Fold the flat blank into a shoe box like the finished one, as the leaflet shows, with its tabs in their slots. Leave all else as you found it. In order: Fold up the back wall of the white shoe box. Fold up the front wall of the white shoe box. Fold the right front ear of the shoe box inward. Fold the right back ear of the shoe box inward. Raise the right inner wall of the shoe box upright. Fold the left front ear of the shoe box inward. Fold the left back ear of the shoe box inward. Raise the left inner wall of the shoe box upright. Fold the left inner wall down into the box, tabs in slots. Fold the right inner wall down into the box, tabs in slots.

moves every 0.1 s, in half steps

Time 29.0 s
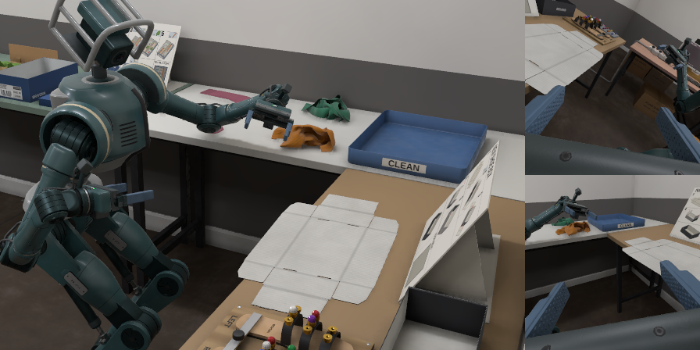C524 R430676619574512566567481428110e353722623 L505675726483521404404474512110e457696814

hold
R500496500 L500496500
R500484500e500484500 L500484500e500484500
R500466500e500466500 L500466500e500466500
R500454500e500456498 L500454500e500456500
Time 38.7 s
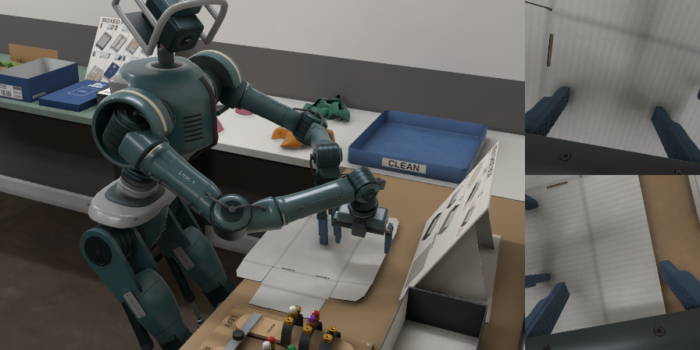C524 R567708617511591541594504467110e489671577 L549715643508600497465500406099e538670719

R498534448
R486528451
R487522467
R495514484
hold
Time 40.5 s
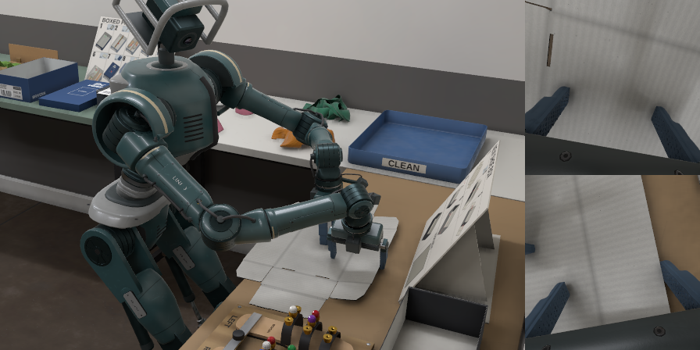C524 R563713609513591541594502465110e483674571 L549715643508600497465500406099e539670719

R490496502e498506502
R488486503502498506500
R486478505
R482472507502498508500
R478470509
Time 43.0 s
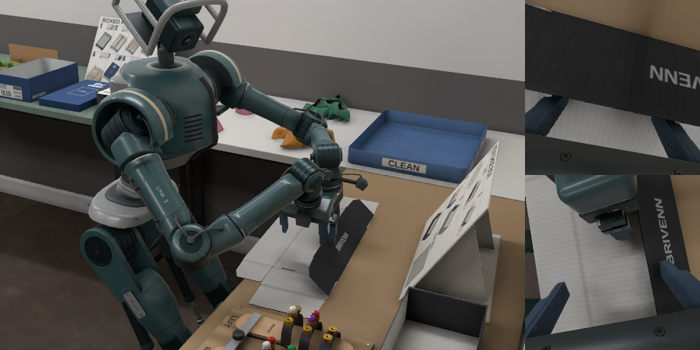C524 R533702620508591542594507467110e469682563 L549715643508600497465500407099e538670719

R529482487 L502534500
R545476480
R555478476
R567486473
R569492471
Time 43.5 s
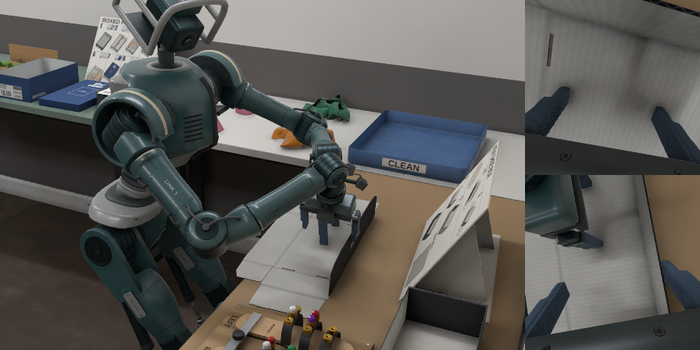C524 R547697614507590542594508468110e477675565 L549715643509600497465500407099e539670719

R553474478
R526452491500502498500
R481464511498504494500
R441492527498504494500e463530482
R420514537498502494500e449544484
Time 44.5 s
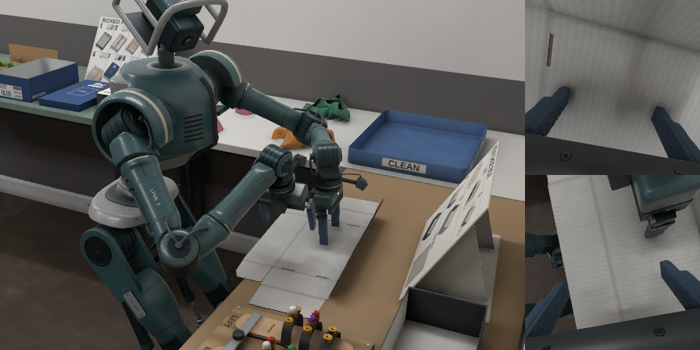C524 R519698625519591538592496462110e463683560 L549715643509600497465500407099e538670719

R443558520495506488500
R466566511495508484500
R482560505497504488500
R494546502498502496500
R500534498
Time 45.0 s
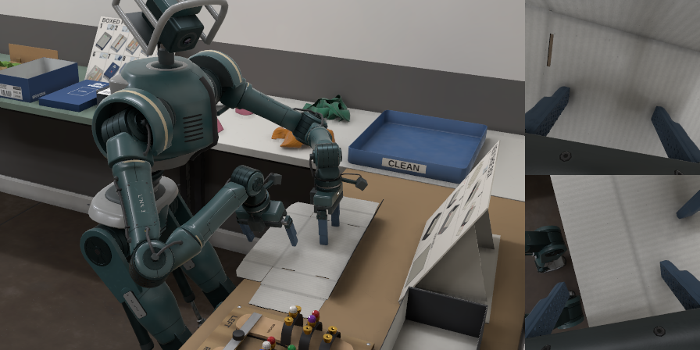C524 R512712628530590533590486458110e448690558 L549715643509600497465500407099e538670719

R504522498500500500500
R504512498
hold
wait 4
R502500498
hold
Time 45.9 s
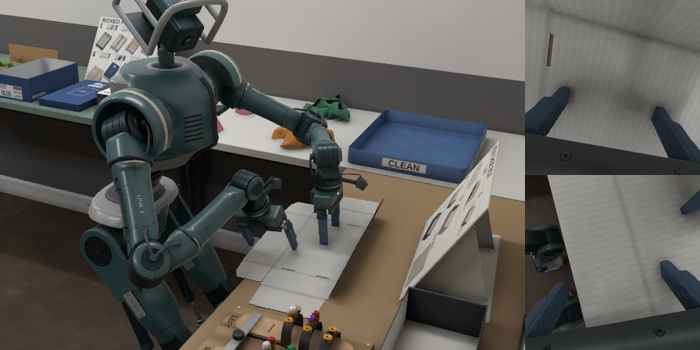C524 R512714628530589533590485458110e446690558 L549715643509600497465500407099e538670719

hold
hold
R516502495
R526502491
R522498491
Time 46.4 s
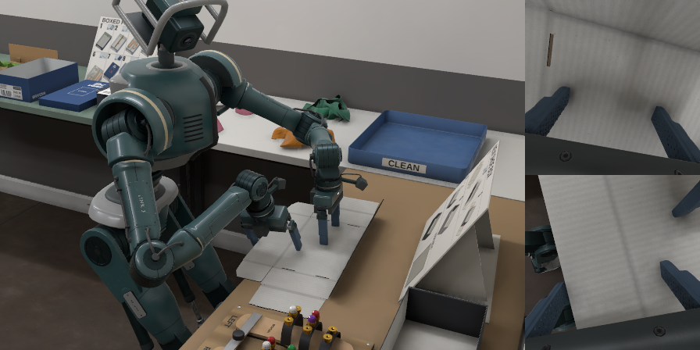C524 R515714627530590533590486458110e448690558 L549715643509600497465500407099e538670719

R514494495
R514486495
R514478495
R516472495500502500500
R518468493e520496505
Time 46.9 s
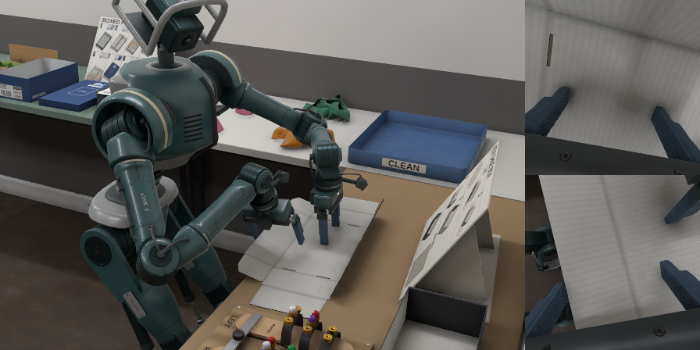C524 R516708626528590534591487460110e451688558 L549715643509600496465500406099e538670719

R524466491502502500500
R528468489502502502500
R533468487502502502500
R537470486502502502500
R543474484502500502500
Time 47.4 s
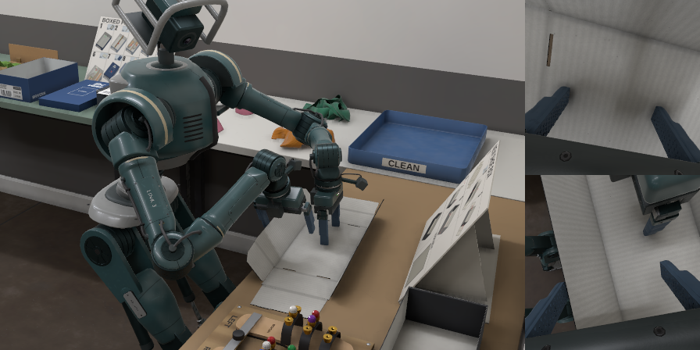C524 R522699624524590536591491460110e459685559 L549715643509600496465500406099e538670719

R549478482500500502500
R557488476
R563500473
R563508473
R557514476
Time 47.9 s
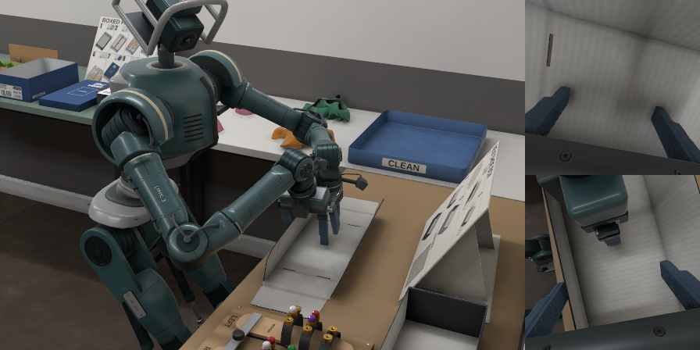C524 R537697618523590536592492461110e467680560 L549715643509600496465500406099e538670719

R547520480
R539524484
R529526487
R521522489
R512516493
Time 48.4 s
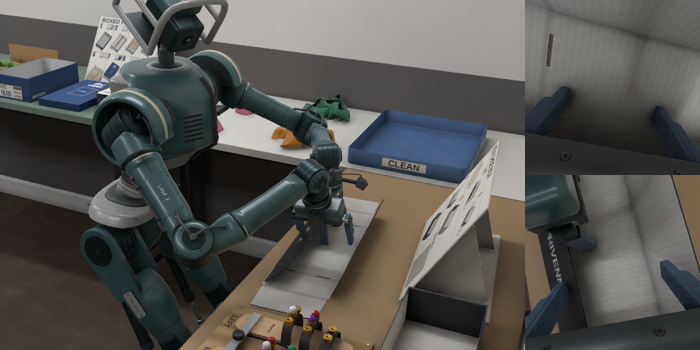C524 R544702615523590537592492460110e470680562 L549715643509600496465500406099e538670719

hold
hold
hold
hold
hold
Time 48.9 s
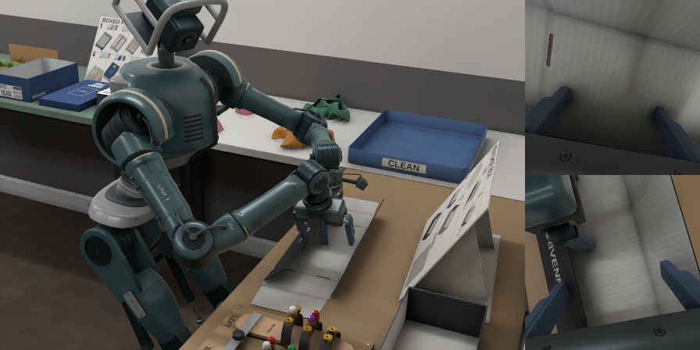C524 R544702615523590536591492460110e470680562 L549715643509600496465500406099e538670719

R492492504
R477482511 L500534500
R461478516500498500500e488506495
R449478520500498500495
R431490521
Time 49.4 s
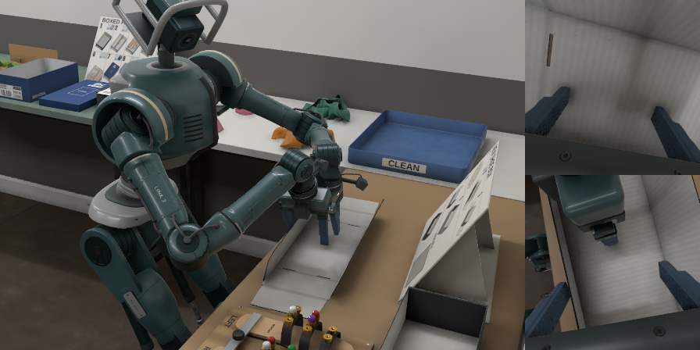C524 R534697619524590536592491461105e467681561 L549715643509600497465500406099e538670719

R417504512502500502486
R423518477502498504500
R439528439502496506484
R449534420504496508500e410492458
R452536418504498506484e409486464
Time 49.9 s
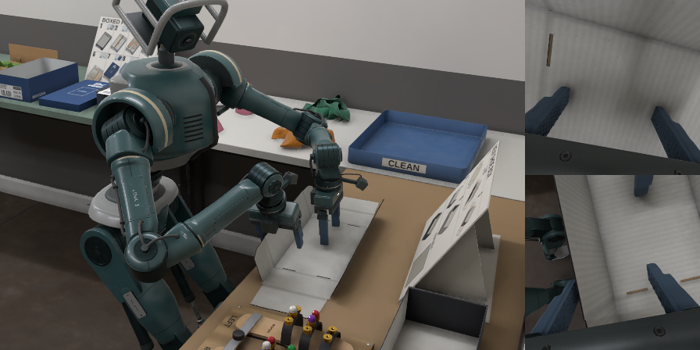C524 R515703607520590538593495463076e448681551 L549715643509600497465500406099e539670719

R452536418502498506500e411476466
R454534418502498506488e417468468
R461528428502498506500e433470477
R474522445
R508514462
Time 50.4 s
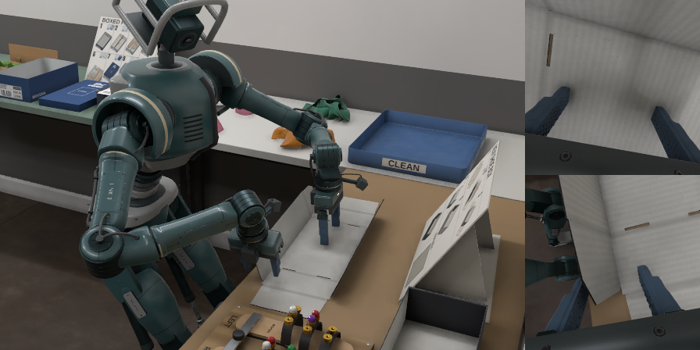C524 R505710588516591539593499464060e427674543 L549715643509600497465500406099e538670719

R541506476500500502500
R558496491
R564488503
R565482515
R565478525
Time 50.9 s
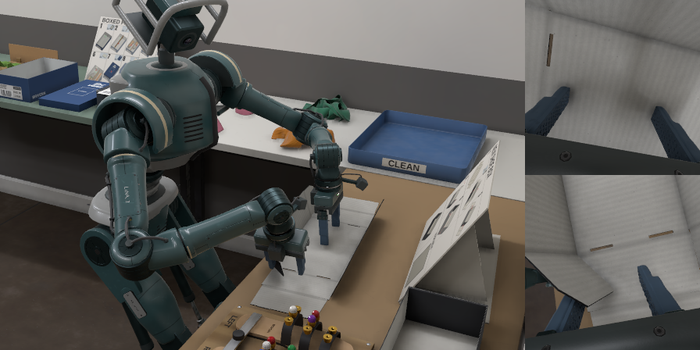C524 R521707589515591539593500464060e442677546 L549715643509600497465500406099e538670719

R559482533
R550488540
R542496546
R534500550
R524502543
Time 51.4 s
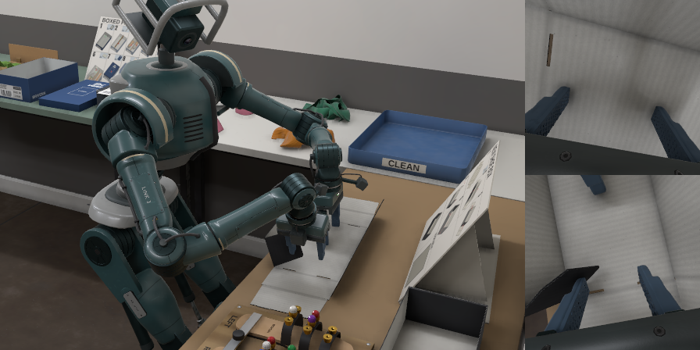C524 R532704601515591539593500464060e457679553 L549715643509600497465500406099e539670719

R515504535
R507504518
R504502504
R504502500
hold
hold
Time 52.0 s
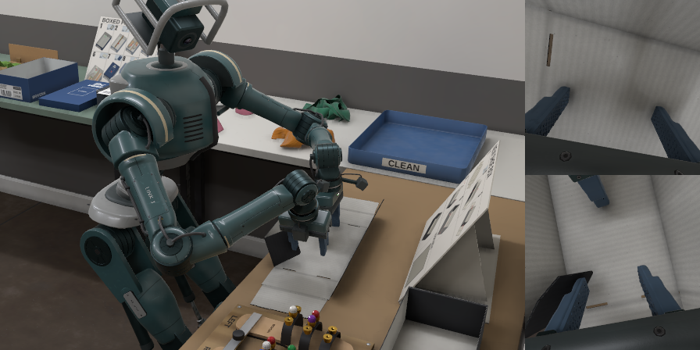C524 R533704605515591539593500464059e460680555 L549715643509600497465500406099e538670719

hold
R502504498
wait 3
R494504464500500500460
R483504429500500500460
R474502411500500502460
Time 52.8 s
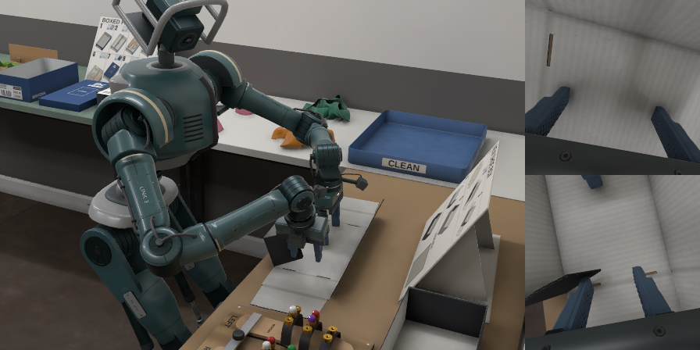C524 R530704595516591539593500464044e456679552 L549715643509600497465500406099e539670719

R474500413502502502460
R495492440504514506461e481490487
R515486467503526512500
R527482481505532514500
R527480481505532514500
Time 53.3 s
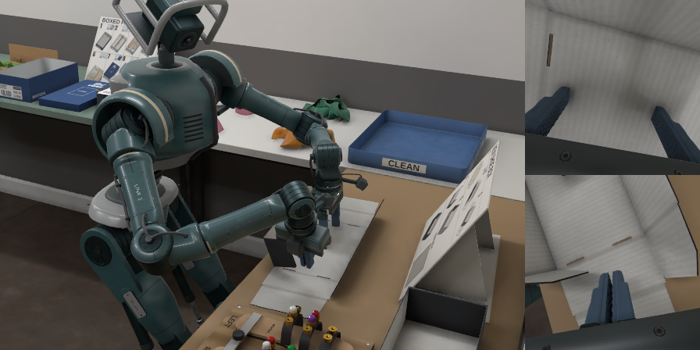C524 R531700583515590540584509447000e452675548 L549715643509600497465500406099e538670719

R527480479505532514500
R527480481505532514500
R527480481505532514500
R527482479505532514500
R531486479505532512500
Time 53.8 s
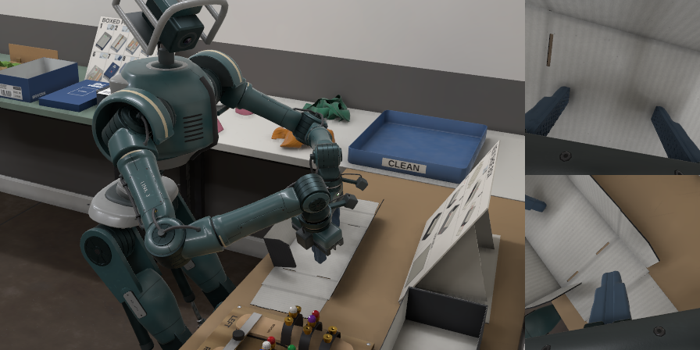C524 R538694577515591540563522425000e459672549 L549715643509600497465500406099e538670719

R533488479505532512500
R535490478505532514500
R539494478505532514500
R541498478505532514500
R543500476505532514500
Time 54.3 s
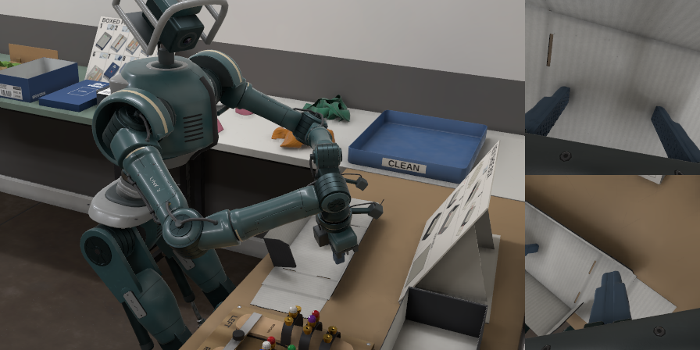C524 R548692572515590540533533412000e468668552 L549715643509600497465500406099e538670719

R543504476503532512500
R541510478503532512500
R533526481505532514500
R523544487505532514500
R512564493505532512500
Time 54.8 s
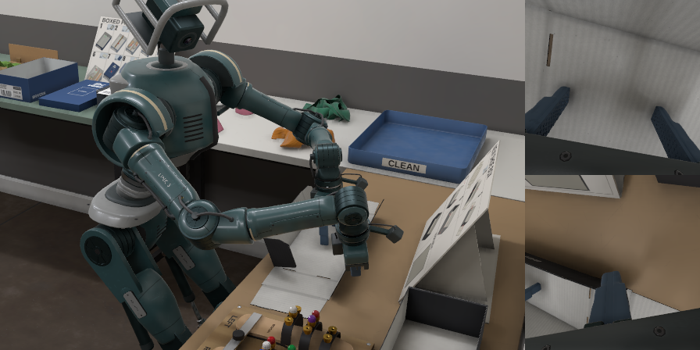C524 R556698568515591540501540408000e476665556 L549715643509600497465500406099e538670719

R502576498505532512500
R486566505505532512500e478540505
R476546511505530512500e468540501
R469524513503526512500
R469508517504520510500
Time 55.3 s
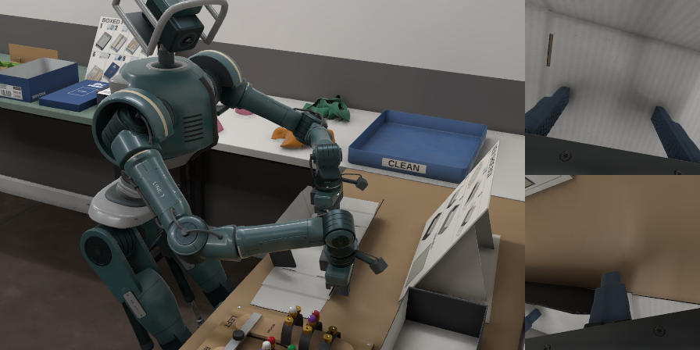C524 R550710570515591539471542414000e469674557 L549715643509600497465500406099e538670719

R467498529
R466490543502504502500
R468482555
R471478563
R485484567502498500500
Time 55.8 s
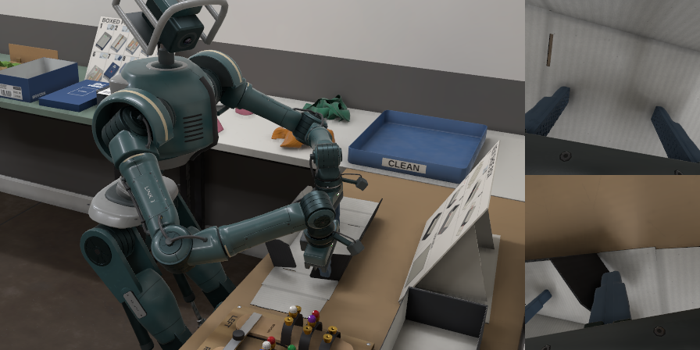C524 R540705583516591539467542415000e461678555 L549715643509600497465500406099e538670719

R499490568
R507496564
R512500555
R516504543
R519504531
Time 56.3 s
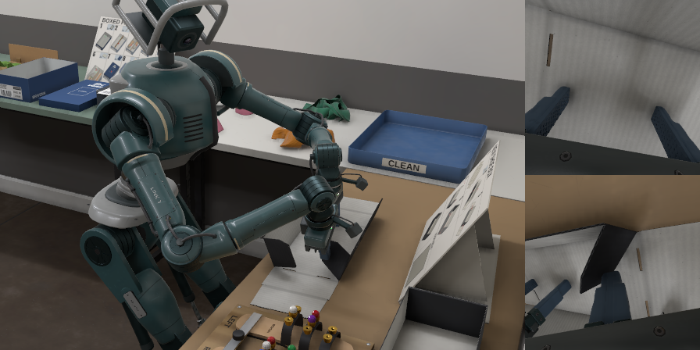C524 R542704598515591539468542415000e465681559 L549715643509600497465500406099e538670719

R513502515
R506502504
hold
hold
hold
R489502472500500500540e484504491
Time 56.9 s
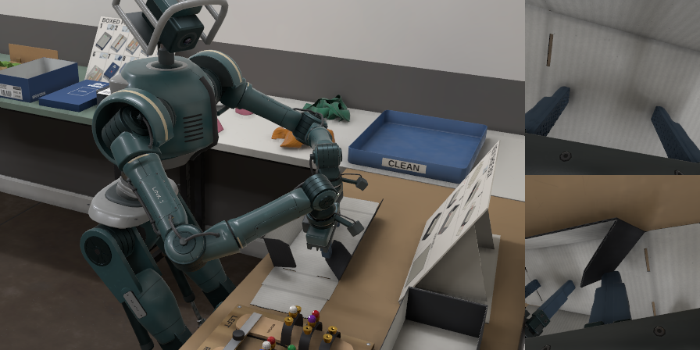C524 R543704600515591540468543415000e467681560 L549715643509600497465500406099e538670719

R472502443500500500540
R463504422500500502540
R464504418498500500540
R467504436486502493540
R468506459474504489540
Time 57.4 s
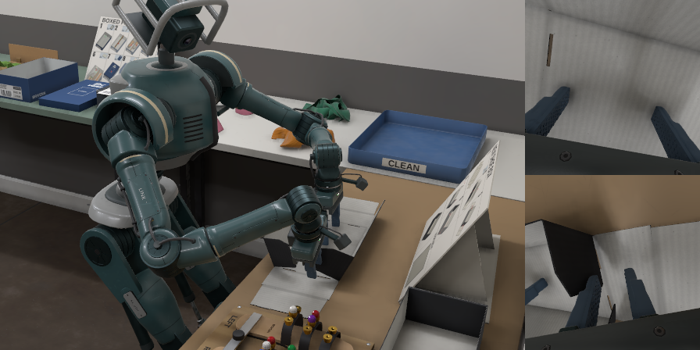C524 R534704582518592535468539414034e454679552 L549715643509600497465500406099e539670719

R469506469469506485540
R469506471467506485540
R469506471467504485540
R469506469467504485539
R469510467469506487500e444494488
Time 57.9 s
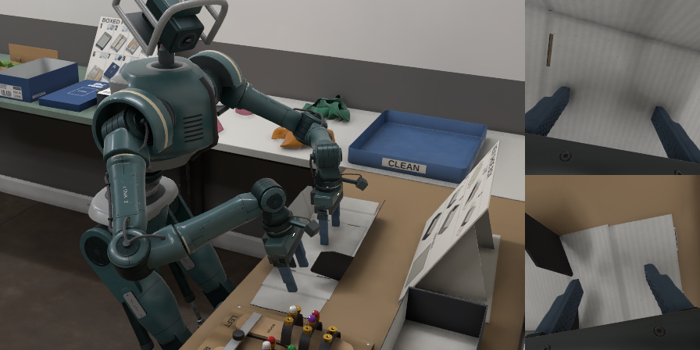C524 R525705573534594505468516407079e439677545 L549715643509600497465500406099e539670719

R469518467471506487500e444494492
R477534471480502491500e450496496
R487548477492500496500
R497542488498500500500
R500528496
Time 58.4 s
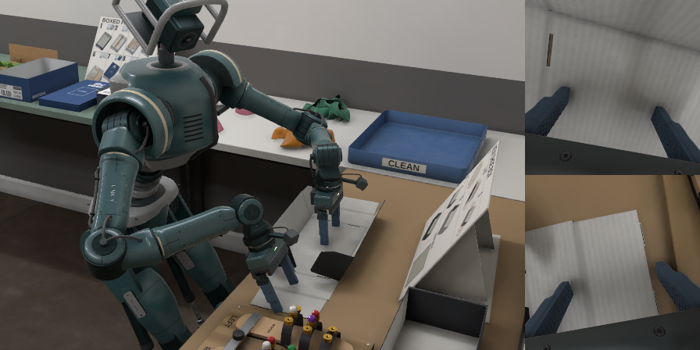C524 R519713567541590489466504406100e428676545 L549715643509600497465500406099e538670719

R502516500
hold
hold
R508510504
R512510511
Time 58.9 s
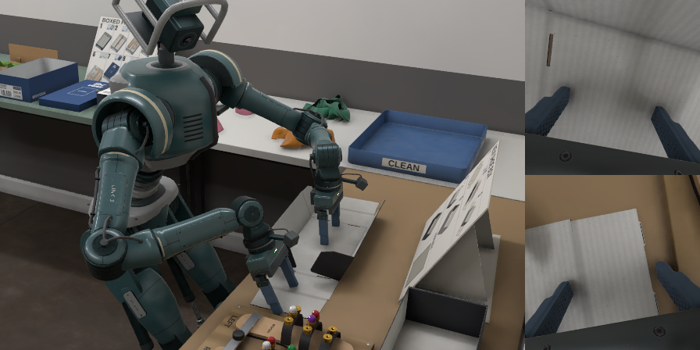C524 R519714567541590488466503406100e428677545 L549715643509600496465500406099e538670719

R513510517
R513510517
R511508513
R510506510
R510502510
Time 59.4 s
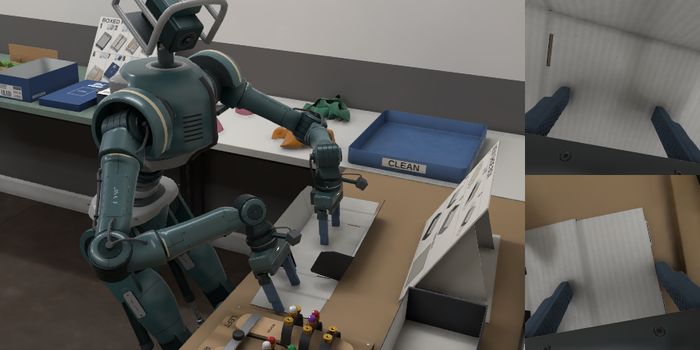C524 R520714568540591488465503406101e431678546 L549715643509600496465500406099e538670719

R510498510
R510490510
R510484510
R509478512
R511474515
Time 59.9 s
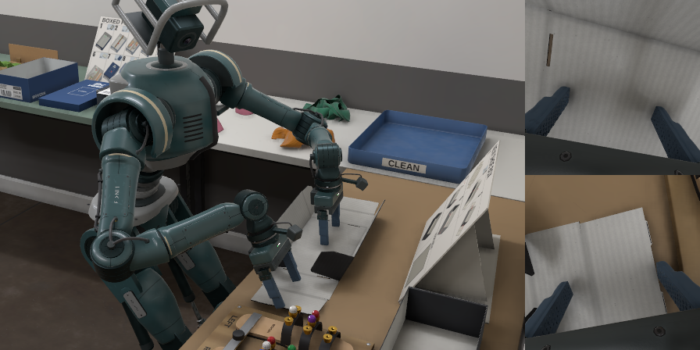C524 R520711569540591487465502406102e432678545 L549715643509600497465500406099e538670719

R513470519
R515466525
R517462531
R517470529
R504504498
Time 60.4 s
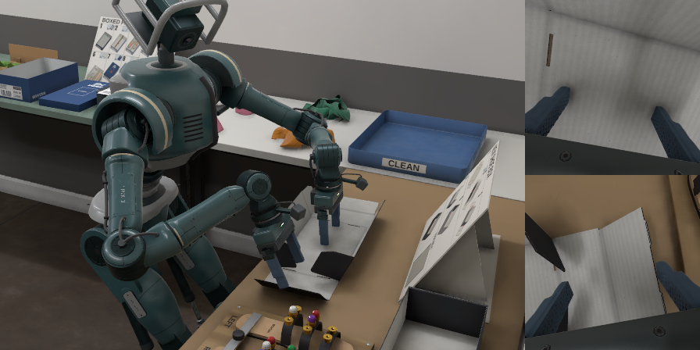C524 R522701573540591488465503406101e439677546 L549715643509600496465500406099e538670719

R489538466
R488552463
R495550480
R498542492
R502530498
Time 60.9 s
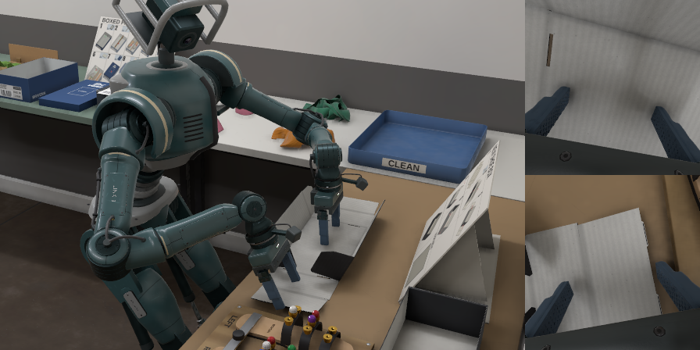C524 R520712567541591489466504406100e430677545 L549715643509600497465500406099e538670719

R502518500
R502508500
hold
hold
R506502504
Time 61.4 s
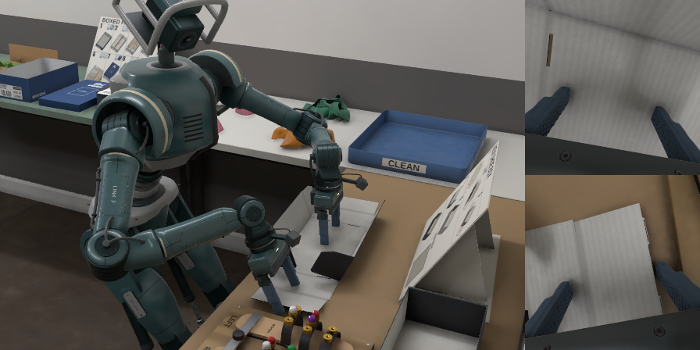C524 R520714567541590489466504406100e429677545 L549715643509600497465500406099e538670719

R508498508
R510496510
R508496508
R508490510
R509482512
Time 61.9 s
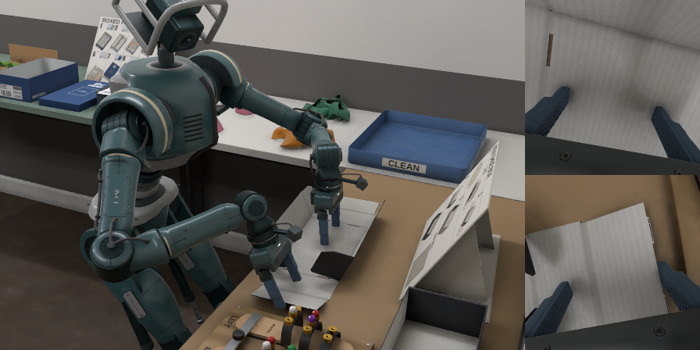C524 R521711569541591488465503406101e432678546 L549715643509600497465500406099e538670719

R511472519
R513466523502498498493
R513466525
R513468525502498500481
R513472521
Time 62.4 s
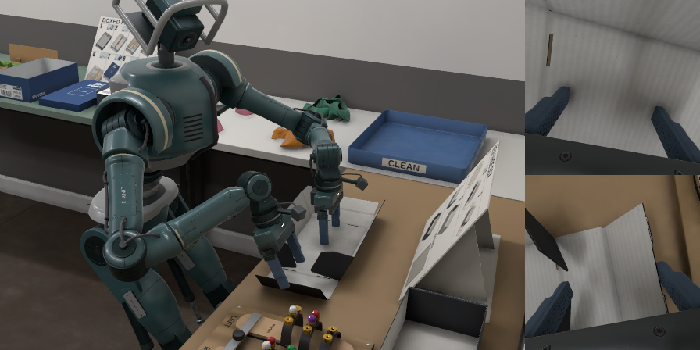C524 R523702574541590488465503406097e438678546 L549715643509600497465500406099e538670719

R513476517502498500467
R511482517
R509490512502498500469
R506504504500500502500
R502516496500502504472
